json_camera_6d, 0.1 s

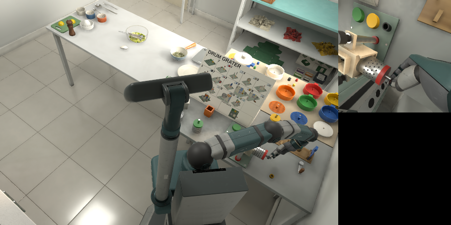R 564 249 1409, -85 49 -17, 3 37 93, 0, tips 17 37 124, 16 57 125, 7 45 63. Base. Camera 2150, 7 -63 -78
{"arm": {"position": [0.564, 0.249, 1.409], "rotation": [-0.520, -0.789, 0.329, 0.030, 0.368, 0.929], "gripper": 0.000, "thumb": [0.017, 0.037, 0.124], "index": [0.016, 0.057, 0.125], "middle": [0.007, 0.045, 0.063]}, "base": [0.000, 0.000, 0.000]}

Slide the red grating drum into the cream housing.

{"arm": {"position": [0.564, 0.248, 1.409], "rotation": [-0.515, -0.793, 0.325, 0.014, 0.372, 0.928], "gripper": 0.000, "thumb": [0.021, 0.067, 0.110], "index": [0.023, 0.026, 0.109], "middle": [0.007, 0.045, 0.063]}, "base": [0.000, 0.000, 0.000]}
